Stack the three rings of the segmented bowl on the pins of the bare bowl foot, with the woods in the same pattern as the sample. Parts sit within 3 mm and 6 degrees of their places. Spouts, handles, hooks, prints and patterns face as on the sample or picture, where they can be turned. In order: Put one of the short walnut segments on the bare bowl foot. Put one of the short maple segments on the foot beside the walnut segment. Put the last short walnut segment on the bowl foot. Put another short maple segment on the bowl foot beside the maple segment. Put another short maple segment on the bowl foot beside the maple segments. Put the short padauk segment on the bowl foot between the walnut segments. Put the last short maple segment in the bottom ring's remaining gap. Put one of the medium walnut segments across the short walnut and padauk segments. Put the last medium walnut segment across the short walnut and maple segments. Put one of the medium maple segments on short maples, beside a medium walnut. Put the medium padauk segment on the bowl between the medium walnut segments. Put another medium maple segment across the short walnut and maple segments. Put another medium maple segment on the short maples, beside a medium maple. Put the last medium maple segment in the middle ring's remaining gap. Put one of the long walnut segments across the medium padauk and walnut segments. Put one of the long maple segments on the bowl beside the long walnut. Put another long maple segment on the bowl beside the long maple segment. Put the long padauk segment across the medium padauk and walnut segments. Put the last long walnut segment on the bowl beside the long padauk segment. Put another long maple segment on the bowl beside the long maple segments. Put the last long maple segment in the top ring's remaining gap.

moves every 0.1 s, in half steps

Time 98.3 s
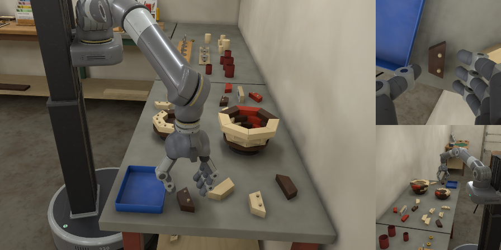C530 R502639407501600500596499526057t500459676i530538678m500539679r470538678e450539484

R501514499t500505500i500495500m500494499r500495499
R501530499
R503542500m500494500r500495500
R501542499t500505500i500495500m500495500r500496500
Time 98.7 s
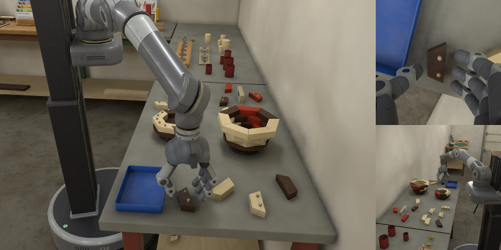C530 R503645406501600500597499526048t500462676i530534678m500533678r470534678e450543484

R500534500t500505500i500495500m500495500r500496500
R500522500t500505500m500495500r500495500
R500512500t500505500i500495500m500495500
Rt500505500i500496500m500495500r500496500
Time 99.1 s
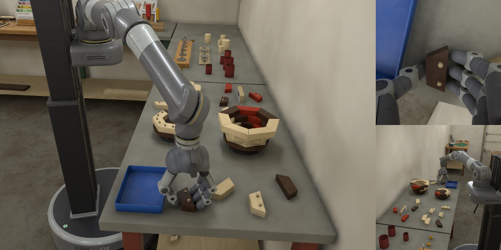C530 R503651406501600500597499526037t500468676i530529678m500528678r470529678e451547483

Rt500505500i500496500m500495500r500496500
Rt500505500i500496500m500495500r500496500
R500498500t500499500i500496500m500499500r500496500
R499496501i500495500r500501500
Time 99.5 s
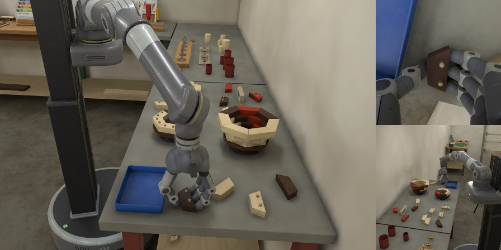C530 R503650406501600500597499526031t500470676i530525678m500525679r470525678e451547483

R499490501t500506499i500498500m500496499r500498500
R501480504t500518494i500495498m500491497r500493498
R501468518t500528490i500491496m500486496r500487496
R502456534t500528488i500488495m500485495r500486495
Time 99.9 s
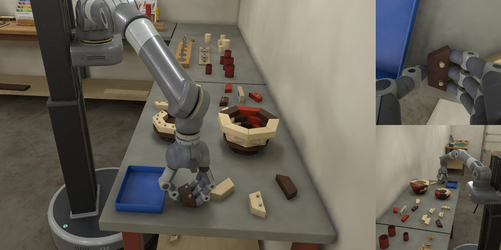C530 R503646408501600500597499526028t500472675i530524678m500524678r470525678e450541484

R502454557500498500500t500527489i500486495m500484494r500485495
R504460576500496500500
R505466589500496500500e485406531
R506470594501496501500
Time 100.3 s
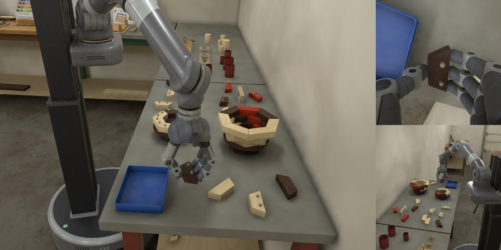C530 R504637423501600499596499528028t500473675i530523678m500524678r470525678e447520490

R505474595503496500500
R505476595503496500500
R504478593
R505480595501496501500
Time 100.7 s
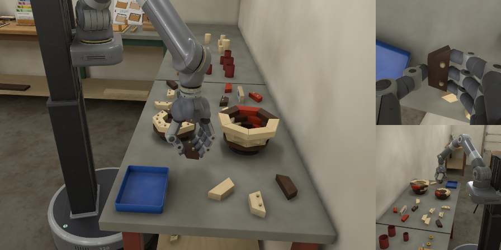C530 R505632444502600500595499531028t500473675i530523678m500524678r470525678e446504499

R505482598
R505484598501496501500
R506486596
R505488595501496501500
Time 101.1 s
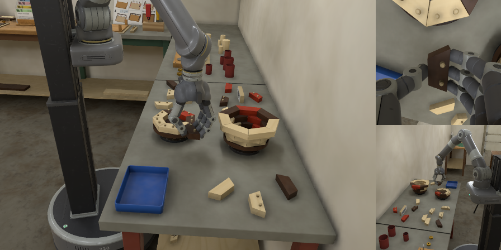C530 R506628466501600500594499533028t500473675i530523678m500524678r470525678e446493510

R506490596
R506492596501496499500
R505494598
R505496595501496501500
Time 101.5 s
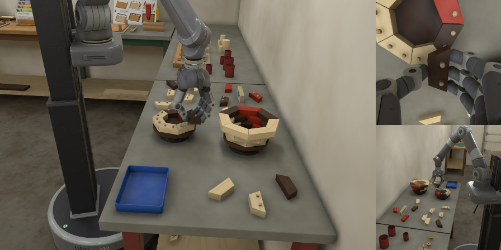C530 R507627488502600500593498536028t500473675i530523678m500524678r470525678e447485520

R505498586501496501500e502482531
R504500574
R502500551501498501500
R502500528
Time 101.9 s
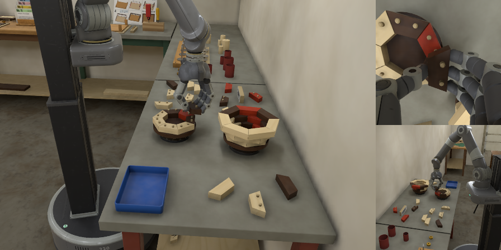C530 R508626504501600500592499538028t500473675i530523678m500524678r470525678e448482527

R501502513
R500500503501500499500
hold
hold
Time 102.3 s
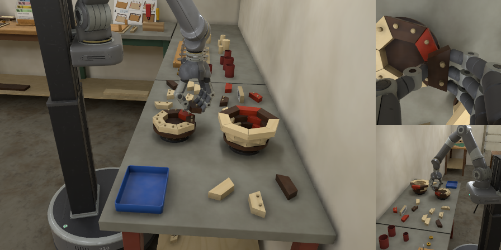C530 R508626506501600500592499538028t500473675i530523678m500524678r470525678e448482527

R497510497500502494500
R494518497502504490500
R494516497
R499512499
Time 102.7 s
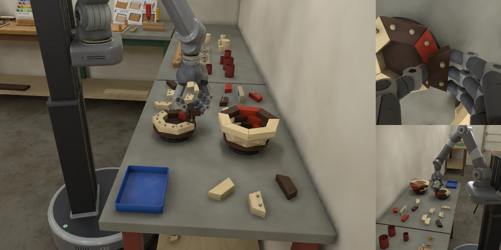C530 R507629505506600501593494537028t500473675i530523678m500524678r470525678e447482525

R501510501499500499500
R500510500
R499512499
R500516500
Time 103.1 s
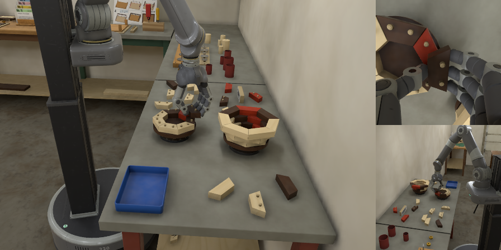C530 R507632505506600501593494537028t500473675i530523677m500524678r470525678e448483525

R500516500
R500514500
R500514500
R500514500
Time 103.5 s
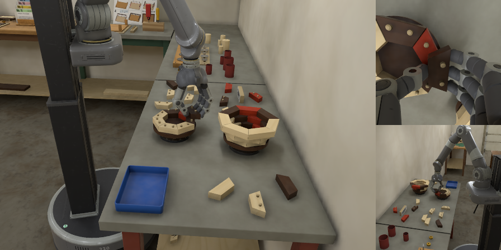C530 R507633505506600500593495536027t500474675i530524678m500524678r470525678e449484525

R500508500
R500504500
R500502500
hold
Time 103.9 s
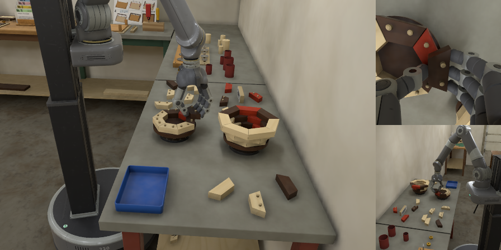C530 R507633505506600500593495537027t500474675i530524678m500524678r470525678e449484525

hold
Rt500513496i500493498m500492498r500492498
R500500500t500501500i500499500m500499500r500499500
R500498500t500499500i500501500m500501500r500501500
R500496500t500498500i500503500m500503500r500503500
R501488501500498500500t500497500i500504500m500504500r500504500
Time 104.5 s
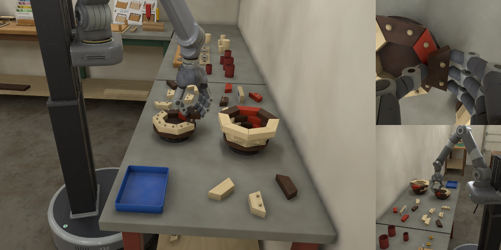C530 R507632505506600501593494537032t500471675i530526678m500526678r470527678e448483525

R504478507500494500500t500492500i500509500m500509500r500508500
R512468521500478500500t500487500i500511500m500511500r500510500
R522460537500460500500t500486500i500509500
R530468552501444501500t500494500
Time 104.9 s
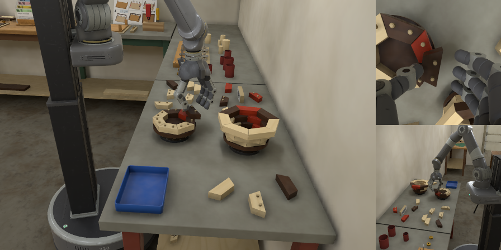C530 R510625510506600501585494552053t500460676i530536678m500537678r470536678e445480527

R537482562500432503500t500499500
R541496566499428501500i500501500
R541508569499428501500i500501500
R539516570499428501500
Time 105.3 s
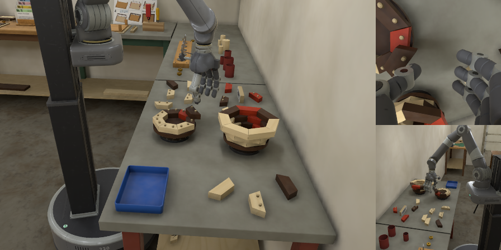C530 R519624524503600503546496589056t500459676i530538678m500538678r470538678e449482528

R541518569500426500500
R541518569500426500500
R541518569500426500500
R541518569499428501500
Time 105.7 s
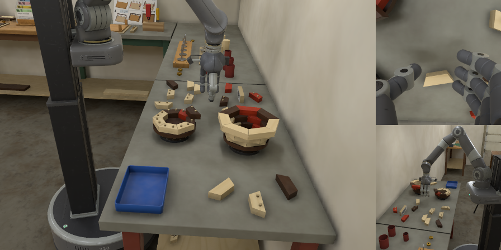C530 R528628540500600504489496599056t500459676i530538678m500538678r470538678e458489527

R540520567497428500500
R539520570499426499500
R538520569499426499500e542540504
R540522567499428499500e545542507
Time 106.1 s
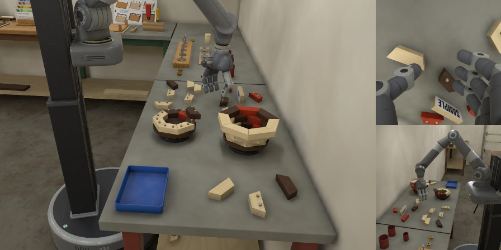C530 R536632555498600502437498577056t500459676i530538678m500538678r470538678e469497529

R540524567499428499500
R537524564500432497500
R533524557501440499500
R523516539500458500500
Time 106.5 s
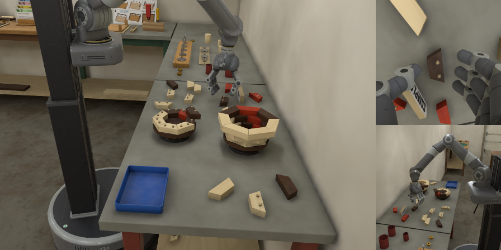C530 R545638569498600501406498535056t500459676i530538678m500538678r470538678e479506533

R512510521499476499500
R504504510500490497500
hold
hold
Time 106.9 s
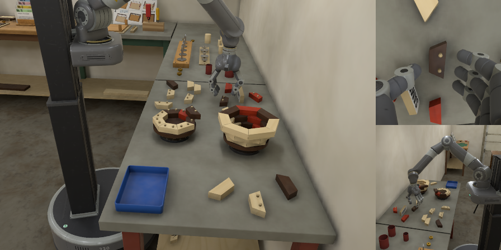C530 R546639572499600500403499525056t500459676i530538678m500538678r470538678e480508534

R501514501t500504500i500496500m500495500r500495500
R503530503t500505500i500495500m500494500
R501540501i500495500r500495500
R500542500t500505500i500495500m500494500r500494500
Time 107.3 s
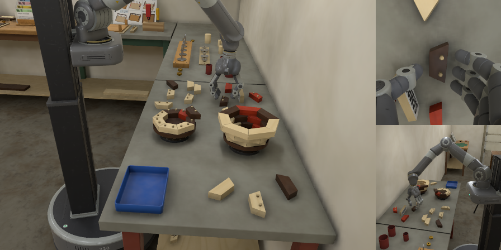C530 R547645573499600500403499525048t500462676i530534678m500533678r470534678e483511535

R500532500t500505500i500495500m500494500r500494500
R500522500t500505500i500495500m500494500r500494500
R500510500t500505500i500495500m500494500r500494500
Rt500504500i500495500m500494500r500494500
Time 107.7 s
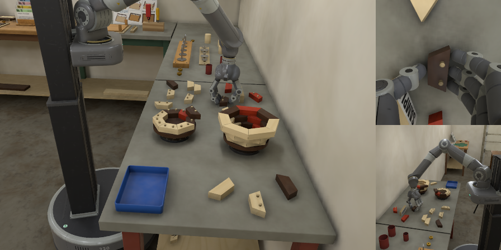C530 R547650573499600500403499525036t500468676i530529678m500527678r470527678e485514535

Rt500504500i500495500m500494500r500494500
Rt500504500i500495500m500494500r500494500
Rt500499500i500495500m500499499r500499499
R500498500t500501500i500499500m500498499r500498499
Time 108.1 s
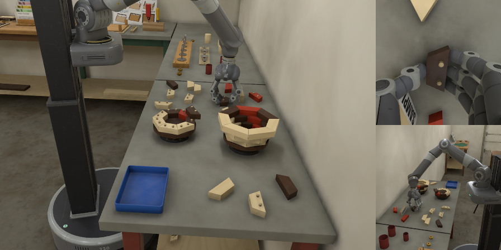C530 R547650573499600500403499525031t500469676i530524678m500523679r470522679e485514535

R499492499t500511497i500496499m500493498r500494498
R497482497t500522493i500492497m500488497r500489497
R487466490500504500500t500530488i500487495m500484495r500485495
R474454478500508500500t500528489
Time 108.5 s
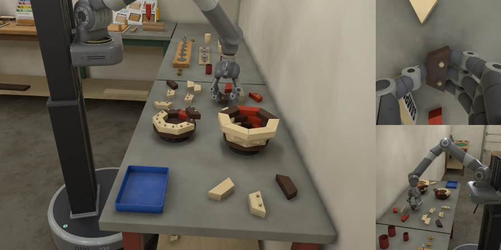C530 R546646572499600500403499526028t500471676i530523678m500522678r470522678e482511534

R457452461500512500500i500486495m500484494r500484495
R443458449501516501500
R435466443501520501500
R431470439499522501500e437452469
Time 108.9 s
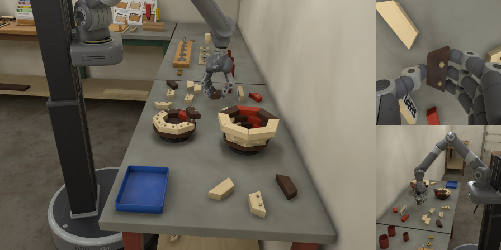C530 R534637561499600501407499538028t500471675i530523678m500522678r470521678e471499529

R429472438499522501500e436456473
R429476438501520501500
R429478438501520501500
R428480436500522503500
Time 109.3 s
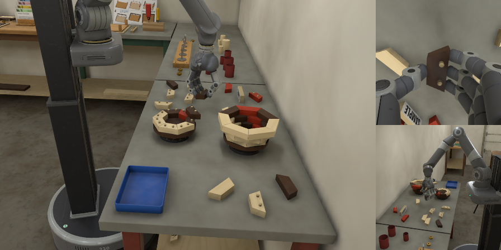C530 R518631547500600501415499552028t500471675i530523678m500522678r470521678e455489524

R426484438500522503500
R426486438500522500500
R428488436500522500500
R428490436500520503500
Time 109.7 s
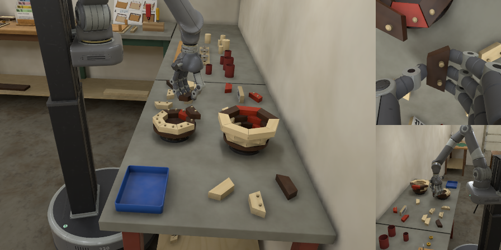C530 R502628533500600501425499566028t500471675i530523678m500522678r470521678e441481522

R428492436500522503500
R429496438499522501500
R433498442500520500500
R442500451500516500500
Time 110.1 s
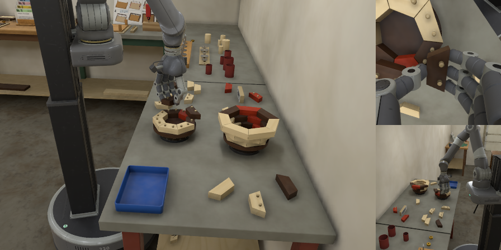C530 R486626519500600501437499578028t500471675i530523678m500522678r470521678e429477522

R460500464499510501500
R479500481499506501500
R493500493
hold
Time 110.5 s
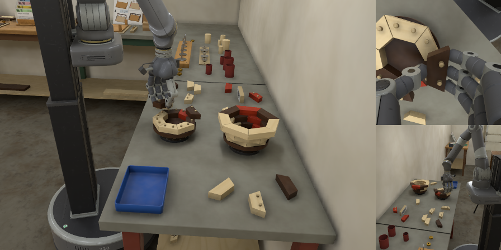C530 R480627514500600501441499581028t500471675i530523678m500522678r470521678e425476522

hold
hold
R501508499503498503500
R503516497504496504500
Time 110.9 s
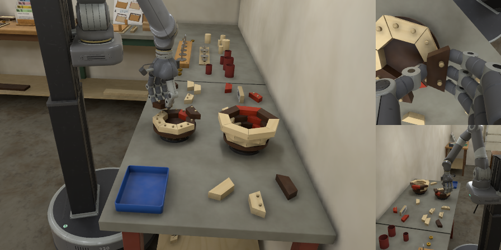C530 R480628514498600502441497580028t500471675i530523678m500522678r470521678e425477520

R503516497503498503500
R500512500
R499510501
R500512500
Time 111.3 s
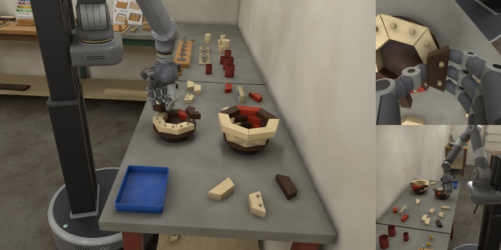C530 R480631514497600503440496580028t500471675i530523678m500522678r470521678e427479518

R500512500
R500514500
R500516500
R499514499
